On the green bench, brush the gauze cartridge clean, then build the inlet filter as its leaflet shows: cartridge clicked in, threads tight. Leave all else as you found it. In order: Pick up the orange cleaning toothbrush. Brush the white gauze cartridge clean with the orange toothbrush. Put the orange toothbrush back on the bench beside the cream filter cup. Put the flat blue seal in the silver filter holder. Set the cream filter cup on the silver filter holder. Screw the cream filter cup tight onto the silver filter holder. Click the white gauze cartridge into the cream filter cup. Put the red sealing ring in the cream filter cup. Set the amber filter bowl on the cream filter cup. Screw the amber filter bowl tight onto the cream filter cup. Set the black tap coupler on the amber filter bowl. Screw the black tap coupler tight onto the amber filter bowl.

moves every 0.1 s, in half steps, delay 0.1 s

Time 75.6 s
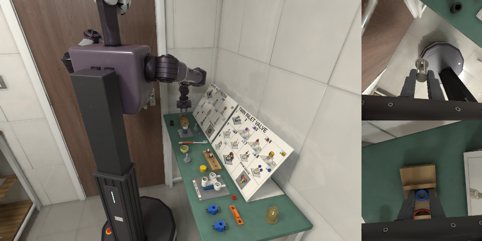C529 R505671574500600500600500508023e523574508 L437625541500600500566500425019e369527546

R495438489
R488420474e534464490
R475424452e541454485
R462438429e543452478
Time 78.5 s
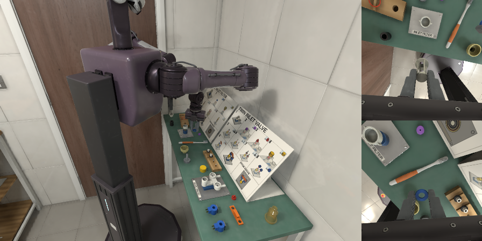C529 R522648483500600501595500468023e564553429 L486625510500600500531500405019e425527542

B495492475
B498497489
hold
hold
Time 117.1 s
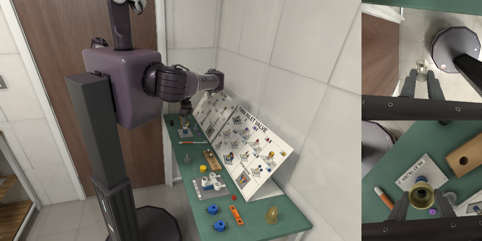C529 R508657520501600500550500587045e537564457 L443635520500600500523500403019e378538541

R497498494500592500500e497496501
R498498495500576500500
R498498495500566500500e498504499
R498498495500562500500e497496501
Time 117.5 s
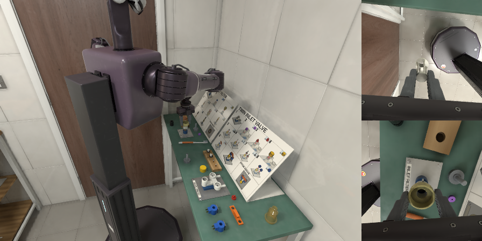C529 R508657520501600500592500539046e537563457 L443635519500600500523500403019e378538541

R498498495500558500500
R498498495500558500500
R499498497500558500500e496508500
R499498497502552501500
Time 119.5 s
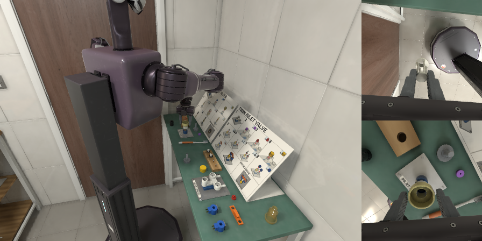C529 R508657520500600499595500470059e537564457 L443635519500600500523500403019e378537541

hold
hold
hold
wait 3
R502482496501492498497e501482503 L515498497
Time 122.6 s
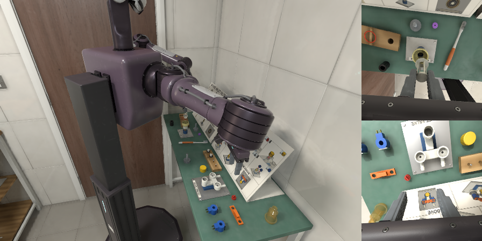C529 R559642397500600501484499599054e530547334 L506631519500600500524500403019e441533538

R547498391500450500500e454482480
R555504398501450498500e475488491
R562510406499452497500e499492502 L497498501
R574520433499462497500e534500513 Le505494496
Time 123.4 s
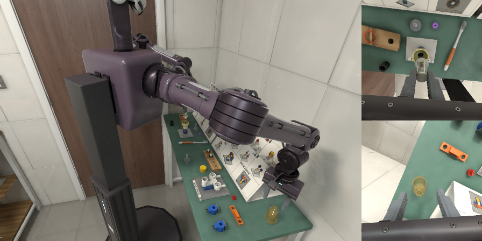C529 R586648362499600501430499572054e528543333 L507631519500600500524500403019e441532538

hold
hold
hold
hold
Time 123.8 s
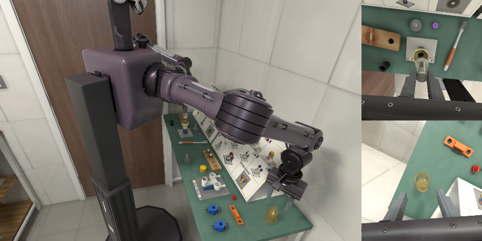C529 R589649363500600501430499572054e530544334 L506631519500600500524500403019e440532538

hold
R496498503 L499500502
R494498503
hold
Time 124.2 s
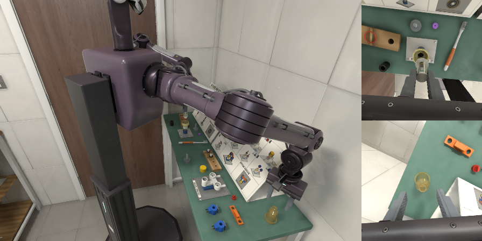C529 R589649363500600501430499572054e530544334 L507631519500600500524500403019e441532538

hold
hold
hold
L499506502499498502500
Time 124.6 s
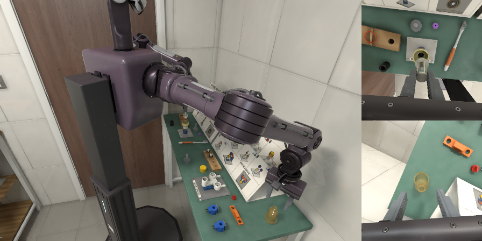C529 R588649363500600501430499572054e530544334 L506631519500600500524500403019e441532538

R497498501 L498516504499498506500
L498532504497500510500
L499542502497502510500
L499544502499500506500
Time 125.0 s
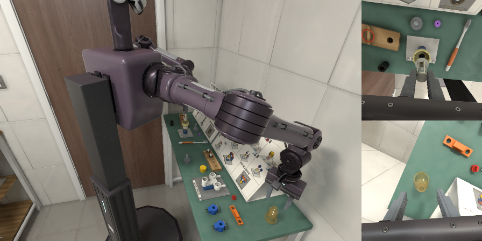C529 R589649363500600501430499572054e530544334 L507636520494600498524500403019e444535537

L497540501
L496530500
L496522500
L497518501
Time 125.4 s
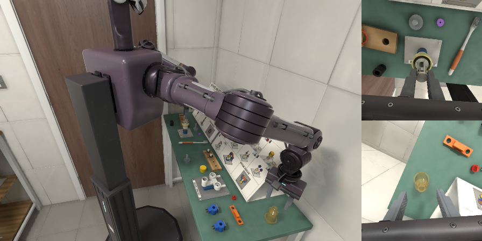C529 R589649363500600501430499572054e530544334 L507645520492600498524500403019e448540535

L498516499
L498510499
L496508498e511500492
hold
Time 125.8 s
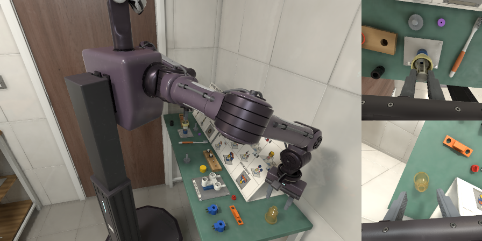C529 R589649363500600501430499572054e530543334 L507647520492600498525500403019e448542535

hold
hold
L496502500
L496498500
hold
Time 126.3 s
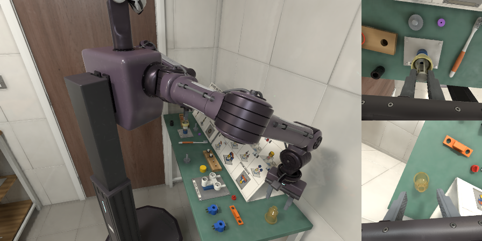C529 R589649363500600501430499572054e530543334 L507647520493600498525500403019e449541535

hold
hold
hold
L496496498500500500515
hold
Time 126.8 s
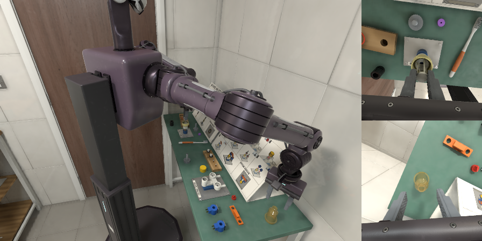C529 R589649363500600501430499572054e530543334 L507647520492600498525500403019e448541535

hold
hold
hold
L497500501
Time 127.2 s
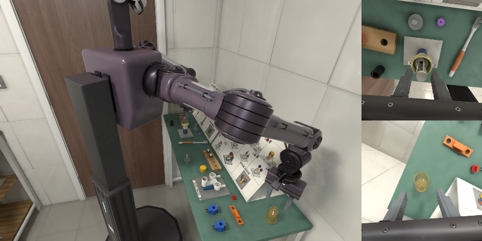C529 R588649363500600501430499572054e530543334 L507647520492600498525500403034e448541535

hold
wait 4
L496498500
hold
L496498498
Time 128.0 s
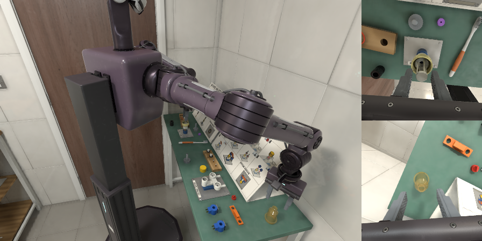C529 R589649363500600501430499572054e530543334 L507647520492600498525500403034e448541535

L496498498
hold
L497496501
L497484501
L499470502500500500520
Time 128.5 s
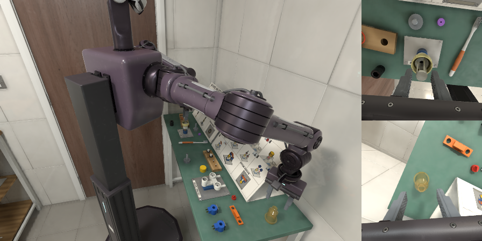C529 R589649363500600501430499572054e530543334 L507646520492600498525500403034e448541535

L501448512501504498500
L502434530502506496500
L497458560500506496500
L495494586499506497500
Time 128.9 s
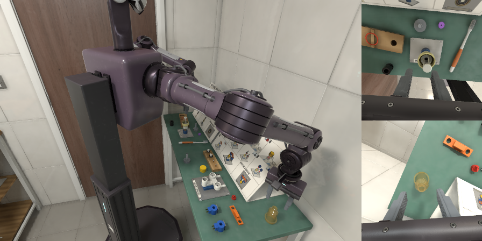C529 R589649363500600501430499572054e530543334 L508635525494600499521500402034e445535536

L493520598499508497500e495508504
L492536596500508496500e501516503
L492544591503508495500
L493548585503508495500
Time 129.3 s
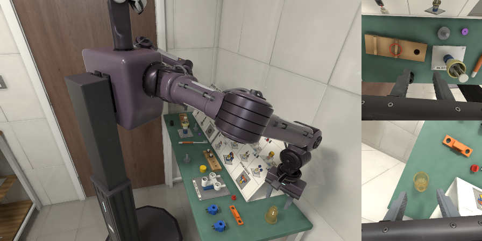C529 R589649364500600501430499572054e530543334 L507640546496600499516499401048e443536538

L492554575502506496500e511556501
L493558564502506496500
L495548543502506496500
L497530523e510536494
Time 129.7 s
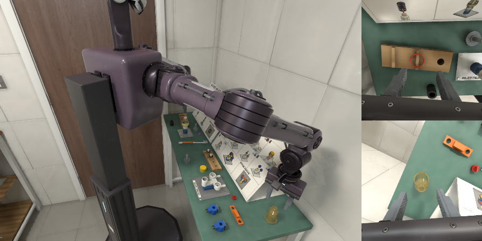C529 R588649363500600501430499572054e530543334 L506652562499600500511500401054e444546538

L495512509
L495502502
hold
hold
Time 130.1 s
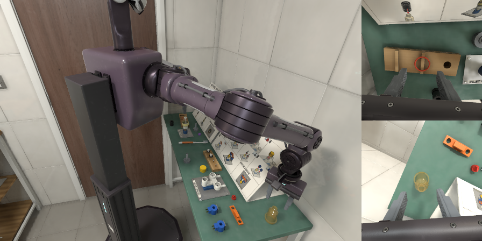C529 R589649363500600501430499572054e530543334 L506655564500600500510500400054e445551538

L496508498
L496518498
L496532498
L496542498499500497500
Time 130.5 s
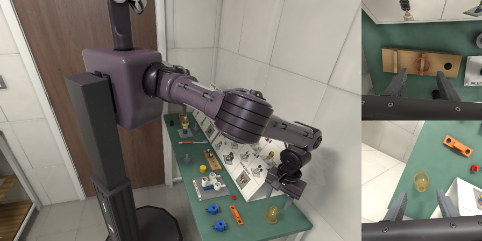C529 R589649363500600501430499572054e530543334 L506658564500600500510500400054e445552537

L496544495
L496536498
L498524499
L496516498
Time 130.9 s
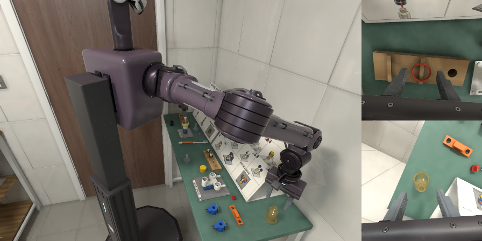C529 R589649364500600501430499572054e530543334 L506667563501600500510500400054e447558535

L496510500
L496506500
hold
hold
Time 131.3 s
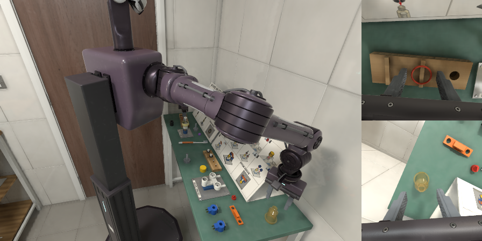C529 R589649363500600501430499572054e530543334 L506670563501600500510500400054e448561535

L496498498500500500497
hold
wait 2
L497498501500500500497
hold
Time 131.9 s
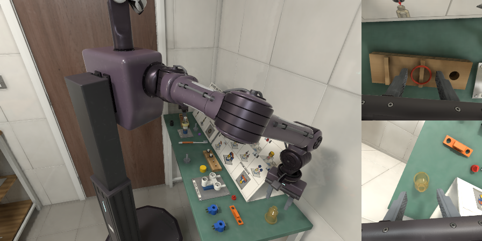C529 R589649363500600501430499572054e530543334 L506670563500600500510500400048e448561534

L496498498500500500497
hold
L496498500500500500497
hold
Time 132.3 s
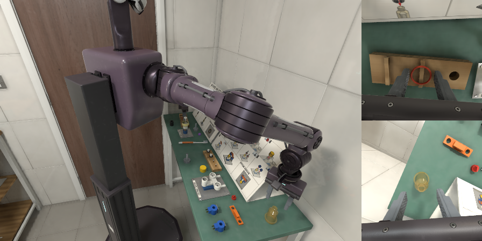C529 R589649363500600501430499572054e530543334 L506669563500600500510500400042e448561534

L496500498500500500497
hold
L496498498501500498497
hold
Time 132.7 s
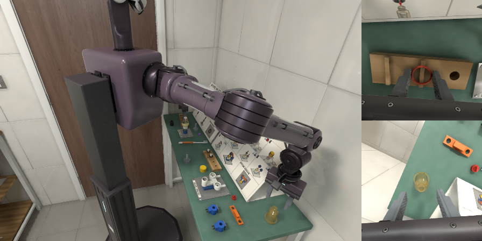C529 R589649363500600501430499572054e530543334 L506670563500600500510500400039e448561534

L496498500500500500497
hold
L496500498500500500497
hold
hold
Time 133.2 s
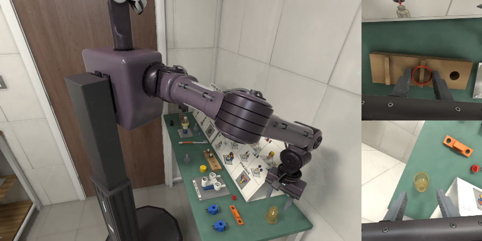C529 R589649363500600501430499572054e530543334 L506670563500600500510500400039e448561534

L496486498
L496470498
L497446496
L498426492
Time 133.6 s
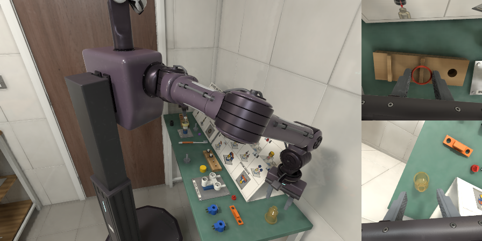C529 R589649364500600501430499572054e530543334 L506665563500600500510500400039e447559536

L496414482e483444516
L496412466e479440514
L498420449e483450507
L499430434e484458505
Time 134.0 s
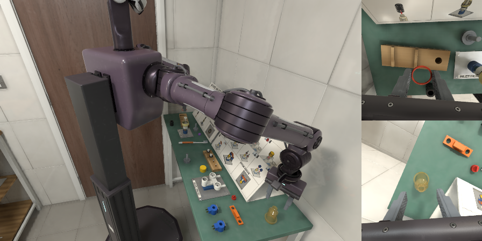C529 R588649363500600501430499572054e530543334 L506647558501600501510500400039e441546540

L500444423e490468502
L501458414e496478500
L501470410e507486495
L501478410
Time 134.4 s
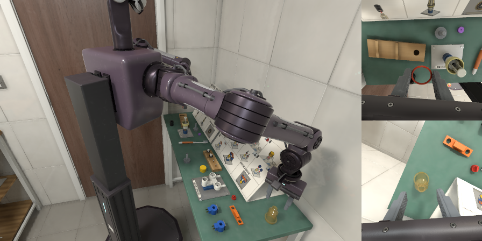C529 R589649363500600501430499572054e530543334 L507635540501600500510500400039e437538541

L501496414
L502510424
L500518445
L498518470
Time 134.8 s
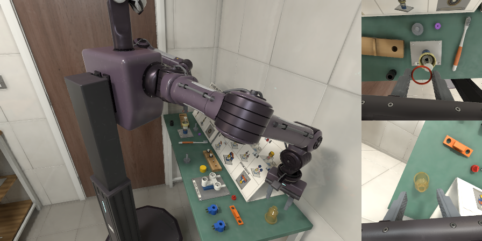C529 R589649363500600501430499572054e530543334 L507635522500600500510500400039e440538540

L498512487
hold
hold
hold
L497504501
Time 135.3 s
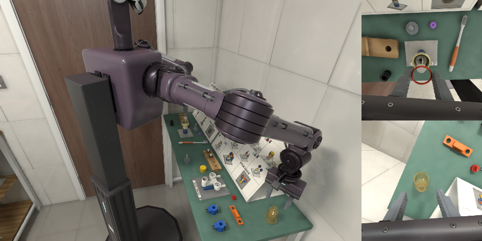C529 R589649364500600501430499572054e530543334 L507638520500600500510500400039e441540539

L497512501
L497526501
L497538501
L497544501
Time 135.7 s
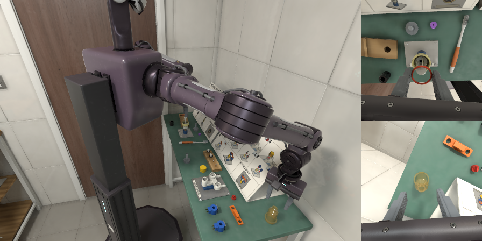C529 R589649363500600501430499572054e530543334 L508641520500600500510500400039e442542539

L497542501e512522495
L496534500e512512495
L498522499
L498512499
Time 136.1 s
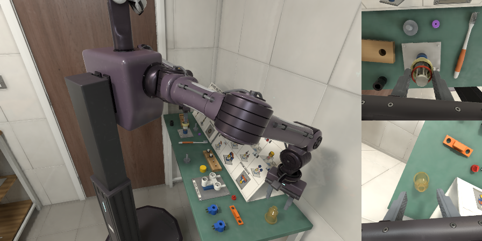C529 R589649364500600501430499572054e530544334 L508650520500600500510500400039e444547538

L496508498
hold
hold
hold
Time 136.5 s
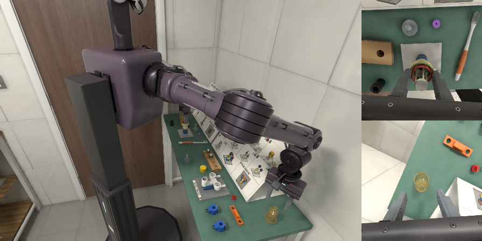C529 R589649363500600501430499572054e530543334 L508652520500600500510500400039e444548538

L497502501
L497504501500500500509
hold
hold
hold
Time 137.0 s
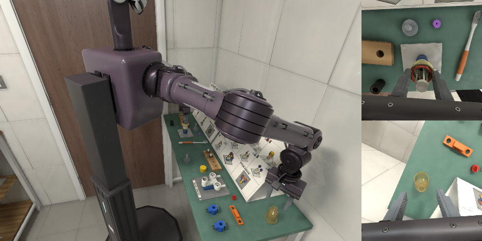C529 R589649363500600501430499572054e530543334 L508653520500600500510500400039e444548538

hold
hold
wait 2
R498508499 L498484499
R498518499498500499500 L496464500
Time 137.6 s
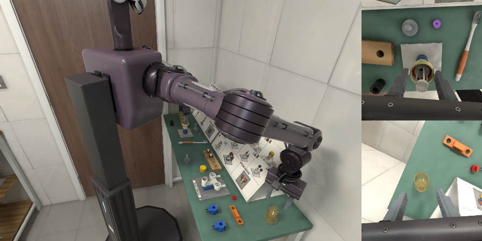C529 R589649363500600501430499572054e530543334 L508653520500600500510500400048e444548538

R497532501 L489438499
R497546501 L478424499
R497554501 L443446497
R497554501 L404484496e426486528
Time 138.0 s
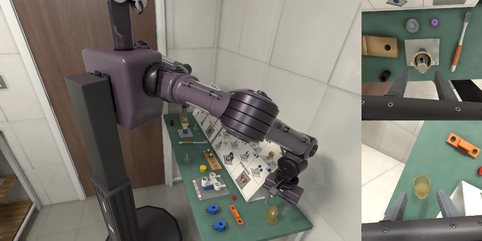C529 R589658363500600500430500572054e533544336 L504639520501600500510500400048e440542540

R496542500 L388508497e418494526
R496528500 L388516497
R498516499 L391518496
R498508499 L392520494
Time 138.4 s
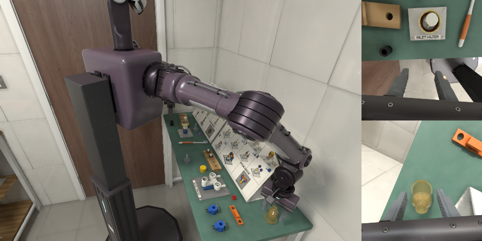C529 R589667363500600500430500572054e538546340 L481641520501600500510500400048e421540546

R498502499 L392520494
L391520496e409508497
L394520495e405504490
Re502506501 L403518495e405512483
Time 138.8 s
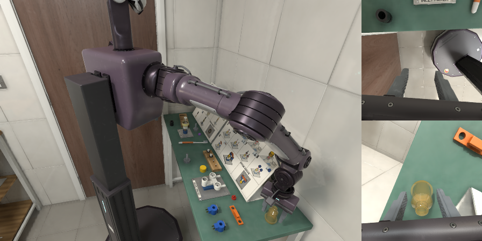C529 R589668363500600500430500572054e539546340 L457646519500600500510500400048e400542547

L427514497e424522482
L454508498e448524486
L478502499
hold
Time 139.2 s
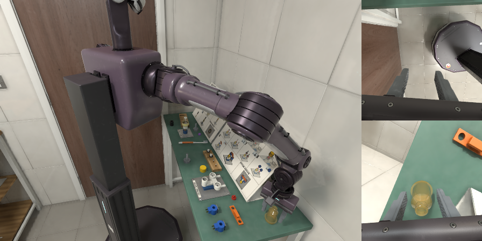C529 R589668363500600500430500572054e539547340 L443648518500600500510500400048e382546543

hold
R497498501500500500460
R496498500500500500460
R496498498500500500460
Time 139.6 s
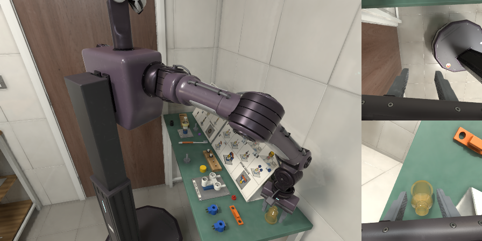C529 R589668364500600500430500572054e539547340 L443648518500600500510500400048e381547543

hold
R497498501500500500460
R497498501498500499463
hold
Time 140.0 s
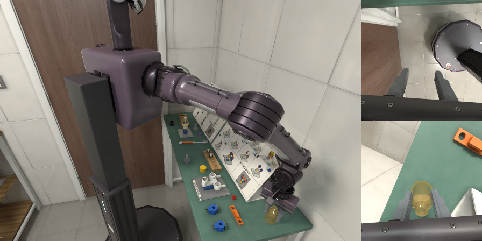C529 R589668363500600500430500572034e539547340 L443648518500600500510500400048e381547543

hold
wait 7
R496480498
R496460498
R489432499
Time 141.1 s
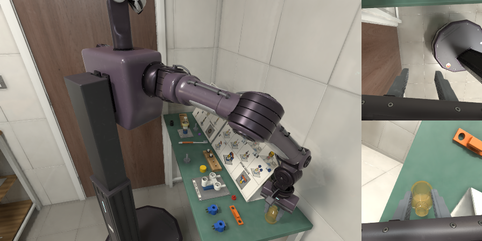C529 R589666363500600499430501572034e538546340 L443648518500600500510500400048e381547543

R480410496
R452412488
R424426484502500501500e416482457
R404456492502496501500
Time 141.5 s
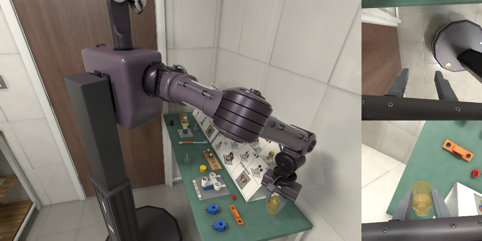C529 R584650362501600499430501572034e527542332 L443648518500600500510500400048e381547543

R396482508500488500500
R412490546500472500500
R436490586501458503500e506500501
R459490607499452502500e544512512
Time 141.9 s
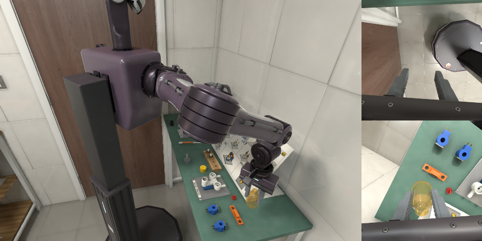C529 R563643365501600500423501563034e512537327 L443648518500600500510500400048e382547543

R474490613499452502500e569516523
R477490610499454502500e579522531
R477488610500452500500
R474488611502452501500
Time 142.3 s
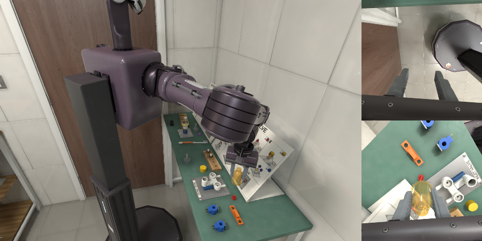C529 R557641390500600499405500531034e525541332 L443648519500600500510500400048e381547543

R470490611502452501500
R466490611500452500500
R464490610500452500500
R462490609500454500500
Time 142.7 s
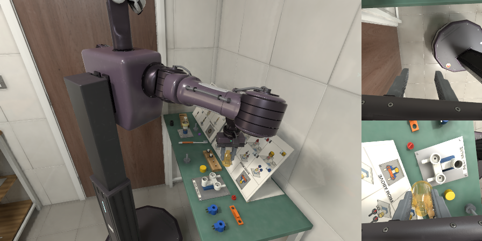C529 R551639415500600499400500494034e546547346 L443648518500600500510500400048e381547543

R460490608500454500500e573524618
R456490608502452501500e560510630
R454490607502452501500e548492635
R453490604500452500500e535468641 Le504500502
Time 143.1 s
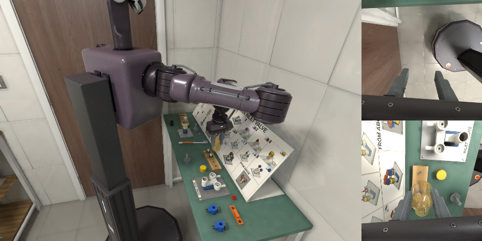C529 R543637440500600500409500459034e562552372 L443648519500600500510500400048e381547543

R453490604501452498500e519446646 Le504500502
R453490604503452499500e499432647
R452490602502452501500e482450635
R451490603502452501500e471462625
